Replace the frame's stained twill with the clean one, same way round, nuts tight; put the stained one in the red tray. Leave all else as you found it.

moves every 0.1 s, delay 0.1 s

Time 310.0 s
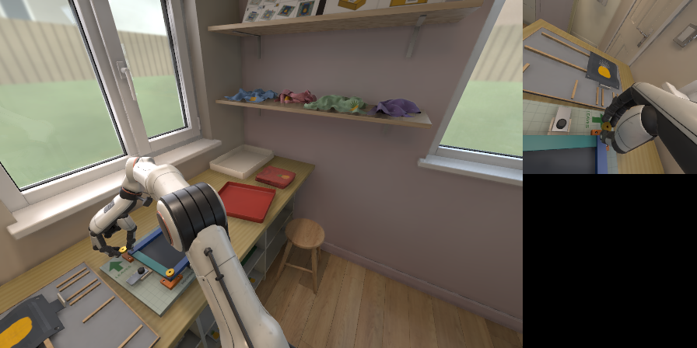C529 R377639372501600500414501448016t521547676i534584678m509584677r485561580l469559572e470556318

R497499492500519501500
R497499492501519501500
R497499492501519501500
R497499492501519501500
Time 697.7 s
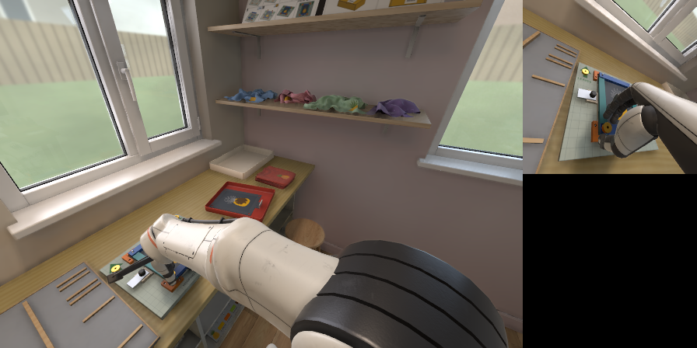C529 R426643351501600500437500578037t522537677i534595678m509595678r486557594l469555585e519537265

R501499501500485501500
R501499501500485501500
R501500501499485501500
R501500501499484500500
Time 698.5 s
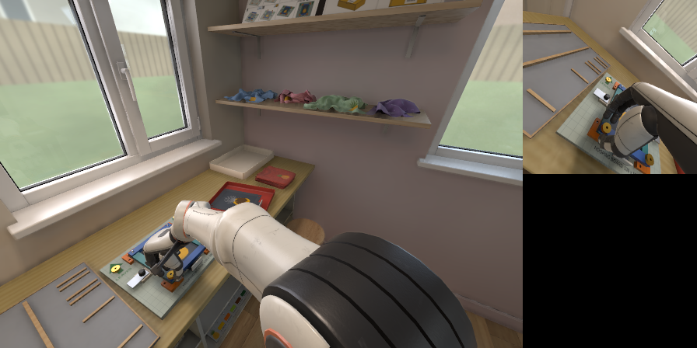C529 R426643352500600501407500536037t522537677i534595678m509595678r486557594l469555585e513536268

R501500500500479500500
R501500500500474500500
R501500500499467500500
R501501501499462500500
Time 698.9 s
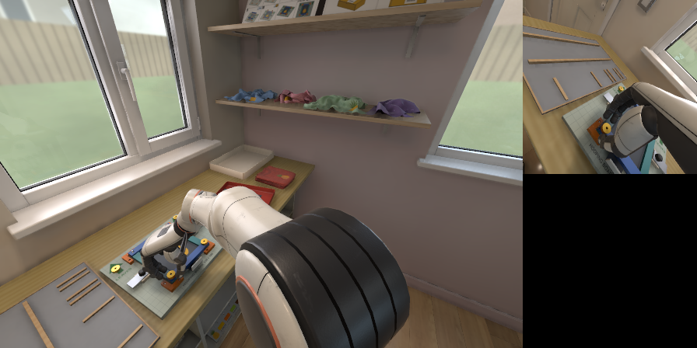C529 R426643352500600501400500503037t522537677i534595678m509595678r486557594l469555585e509535274

R501501501499457500500
R501500500498452499500
R501501501498449499500
R501501501499452499500
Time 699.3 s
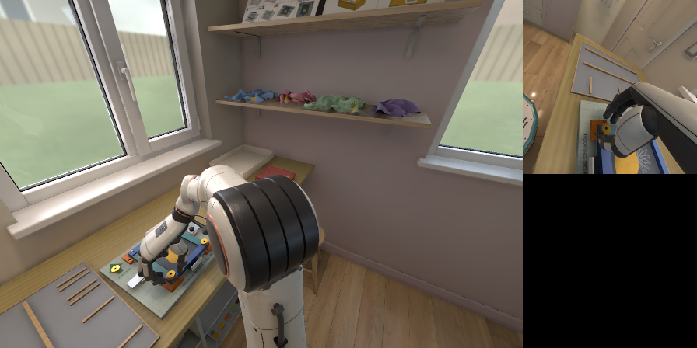C529 R426643352498600501427499432037t522537677i534595678m509595678r486557594l469555585e496538296

R500501500499470498500
hold
hold
R502500500499500499500
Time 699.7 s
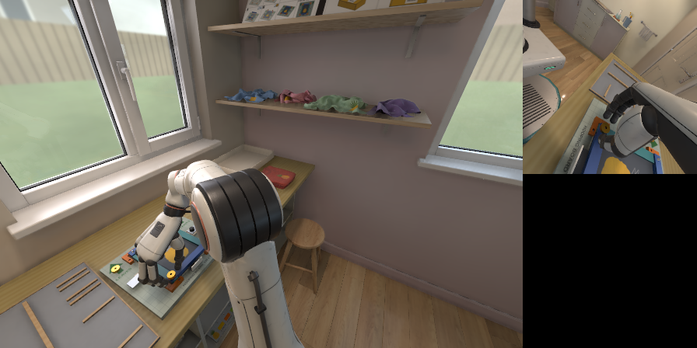C529 R426643352499600500447500415037t522537677i534595678m509595678r486557594l469555585e491541302

hold
hold
R501500499t500503500i500498500m500497500
R501501499t500508500i500492500m500491500
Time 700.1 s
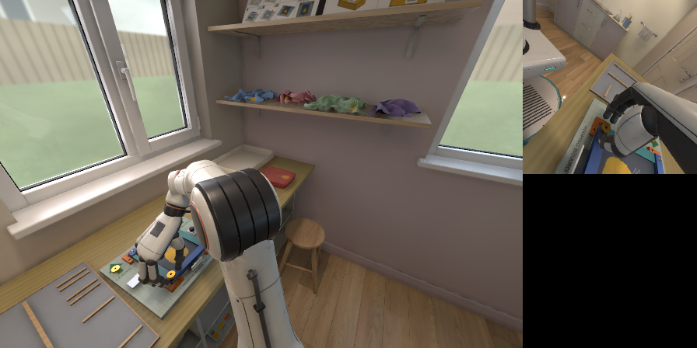C529 R426643352500600500447500415037t522537677i534595678m509595678r486557594l469555585e491541303

Rt500512500i500489500m500488500
Rt500504500i500496500m500498500
Rt500504499m500500499r500500499l501500499
R501500500500504500500t501509496i499499498m499497497r500500496l501501496
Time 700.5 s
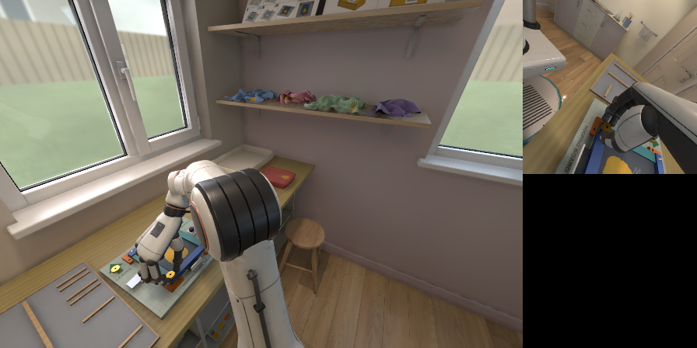C529 R426644352500600500447500415021t522545677i534587678m509587678r486557594l469555585e491541302

R501500500500523500500t501516495i499494498m499493497
R500499499501542501500r500500496l501501496
R501498498501551501500t502514496i499493498m500493498r500500496l501501496
R501498499501551501500t503514496r500500496
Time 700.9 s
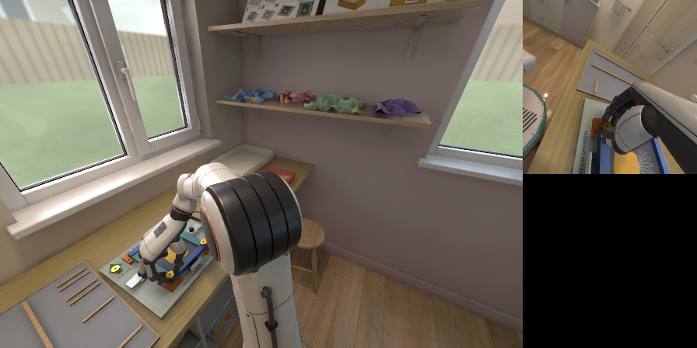C529 R426644352501600499412501453016t520548675i534586677m508586677r486557588l470557579e499537291

R501498499501546501500t504515496m500492497r500501496l500501497
R501498499502540501500r500501496l500501497
R500498500502535501500r500501496l500501497
R500498500502529501500
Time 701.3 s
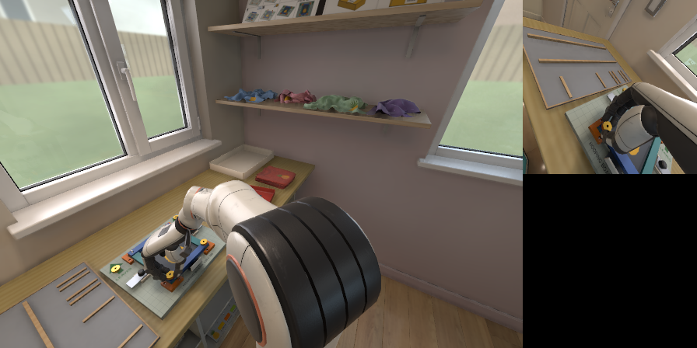C529 R426644352501600499400501508016t520549675i534586677m509586677r486558584l470558576e506535278

R501499500502523501500r499501497l500501497
R501498500502520500500
R500498500501518500500
R500499500501518500500r500502499
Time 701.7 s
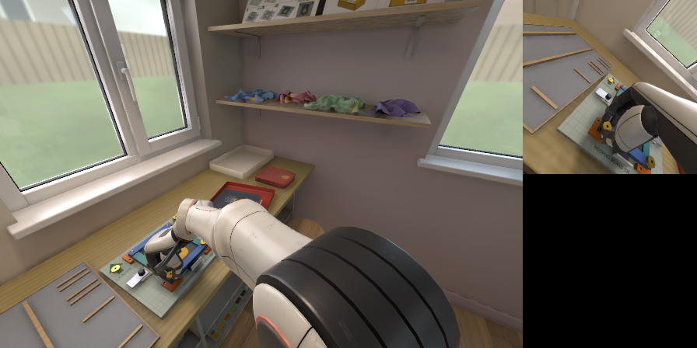C529 R427644352500600500409500541016t520549675i534586677m509586677r486559580l469559573e513536268

R500499500501518500500
R500498499501517500500
R500498500500516500500
R500499500500515500500t506514496r499501499
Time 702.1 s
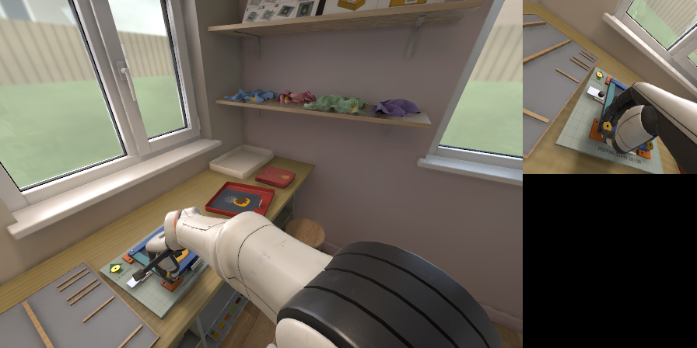C529 R427644351500600500423500564016t519549675i534586677m509586677r486560580l469559572e517536265

R500499500500516500500
R500498499500516500500
R500499500500516500500
R500499500500517500500
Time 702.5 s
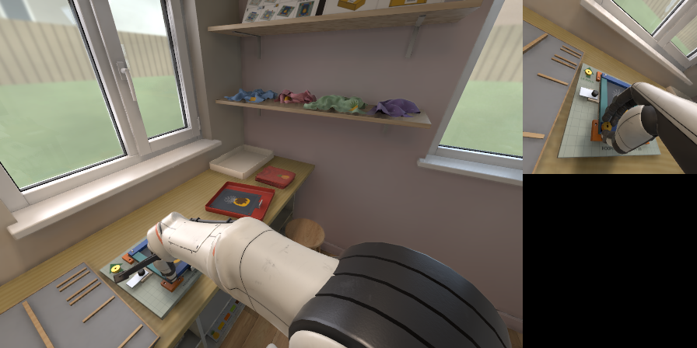C529 R426644351500600500442500581016t519549675i534585677m509587677r485561579l469559572e519537265

R500499500500520499500
R500499500501522499500t507515496m499491496
R501499501501523500500
R501499501500524500500
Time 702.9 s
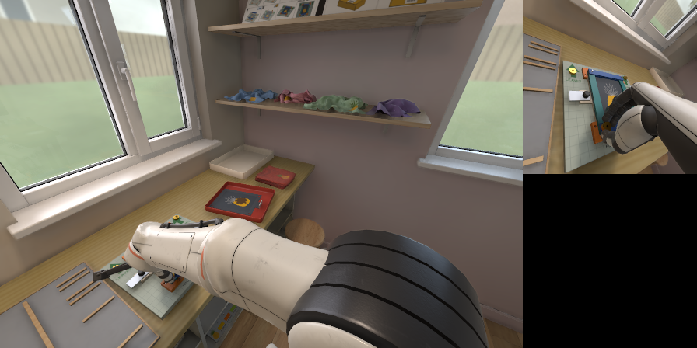C529 R426644351500600500466500594015t519549675i534585677m508586677r485561579l469559572e519536267

R500500501500530499500
R500500501500541499500t508515495i498493498
R500500501500549499500
R501501500499552499500
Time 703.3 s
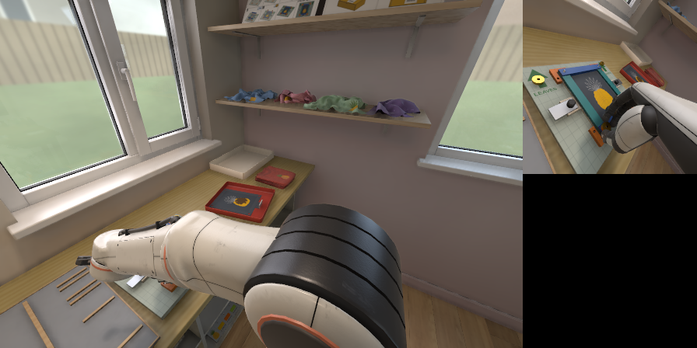C529 R426643352499600501527499596011t522551675i533584676m508584676r485561579l469559572e506535276

R501504500499554498500t505509497i499496499m500494498
R501505499498554498500t499504499i500500501m501496499r500500501l500500501
R501506499498554498500
R501506500498554499500t501505499i500500501m500496499
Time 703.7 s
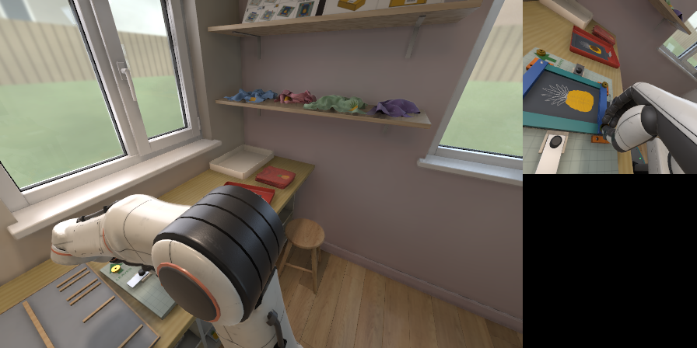C529 R426642352499600502583500556003t521557673i532579675m509583676r485560580l469559573e490537285

R501506499497555499500t503507498i500501500m499495498l501500500
R502506499497555500500
R502506499498554500500
R502506499498554500500r500501499
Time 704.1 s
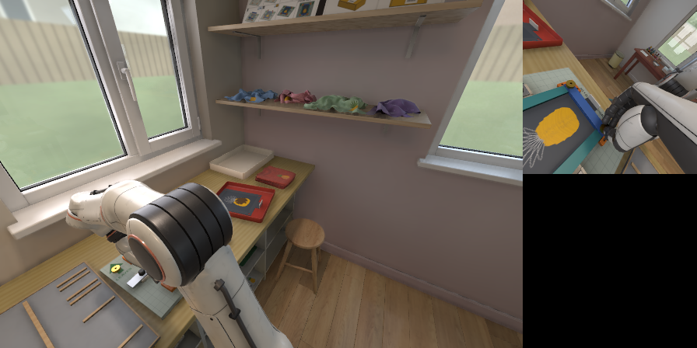C529 R426642352500600502595500468001t517558673i533579675m508581676r486560580l469559573e473546300

R502506499497544500500
R502506499497523501500
hold
hold
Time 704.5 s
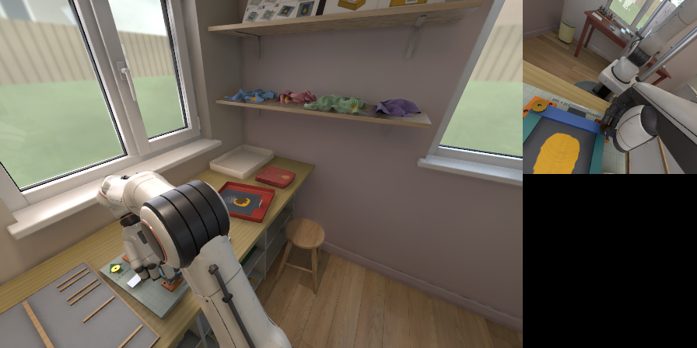C529 R426642352501600501575500433000t515558672i533579675m508581676r486561580l469559573e472548306

R501503500t508506499i500500501l500500499
R501501500t508501500i500503501m501500499r500499502l501499502
Rt507491502i501509502m501507501r500498506l501498505
R502502499t506484504i501514503m501511502r500498508l501498507
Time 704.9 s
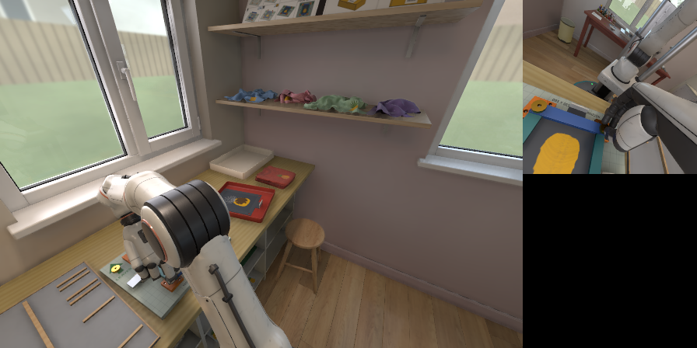C529 R426642352501600500575500434002t518557673i533579675m509582676r486560581l469558574e473548306

R502503499t502482504i501512503m500511503r500498506l500498505
R501504500500497501500t503481504i500506501m500506501r500500503l500500502
R500505501499479500500t503480504r500500503l501500502
R500505500499459500500t503478504r500500503l501500502
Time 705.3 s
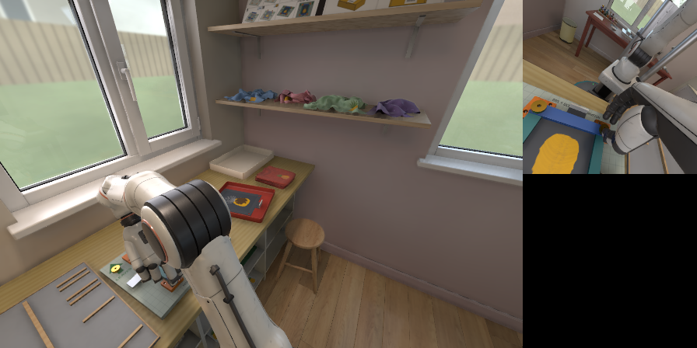C529 R427643352500600500583500444032t522540676i533593678m509593678r486559589l469557580e472548304

R500502498499451500500t500495501r500500503l501500502
R500498498500449500500t499504499r500500503l500500502
R500499498500450500500t499507499r500499502l500500502
R501499498499450500500t499505499
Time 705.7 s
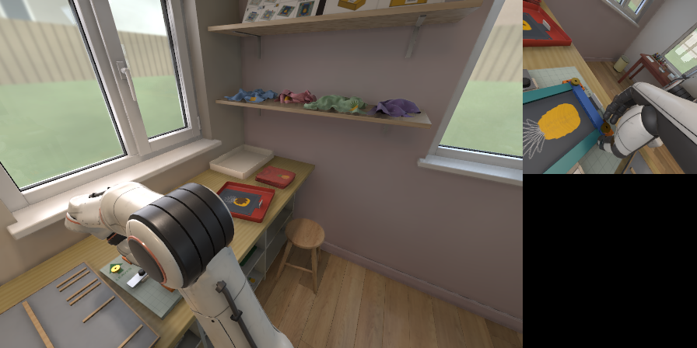C529 R426643352500600500600500506036t522536677i533593678m509593678r486558592l469556583e475544296

R501499498499450499500t500503500r500499501l501499501
R501499498500450500500l501499501
R501500498500450500500
R502500498500450500500
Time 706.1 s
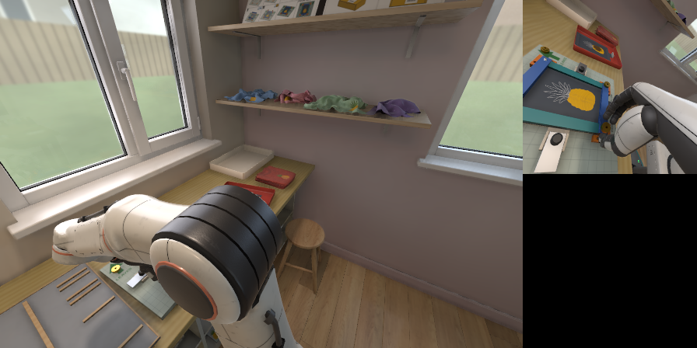C529 R426643352501600500561500580032t522540677i533593678m509593678r486557594l470555584e494536282

R502500498500450501500
R502499498500451501500
R502499498500457501500
R502500498500463501500
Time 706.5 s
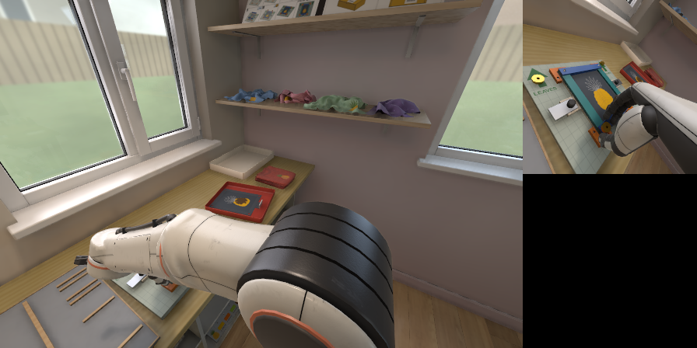C529 R426643352501600500493500600032t522540677i533593678m509593678r486557594l470555584e514536272

R502500499500468501500
R502499500500475501500
R501499500500481502500
R501500500500484501500
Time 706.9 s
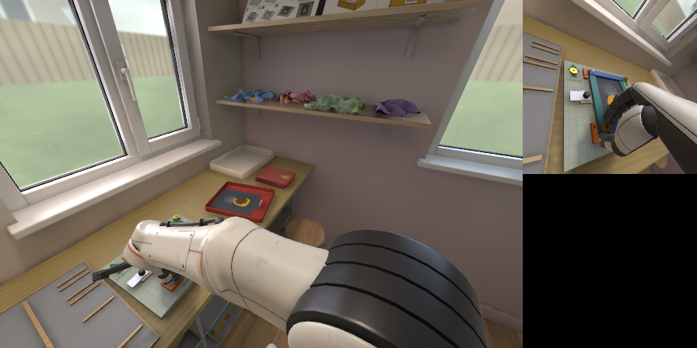C529 R426643351501600500454500589032t522540677i533593678m509593678r486557594l470555584e519537266

R502500501500484501500
R502500501499484501500
R501500501499485501500
R501500501500485501500
